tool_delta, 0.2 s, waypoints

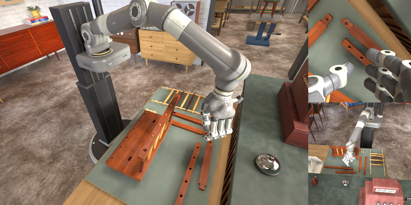R 203 511 430, -8 100 -4, 28 -2 -96, 18, tips 0 -22 176, 30 20 178, 0 20 178, -30 20 178. Base. Camera 1500, -3 64 77, 100 5 0

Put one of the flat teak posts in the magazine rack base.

R507501518499502482499t500499500i500500500m500500500r500500501 B500500500
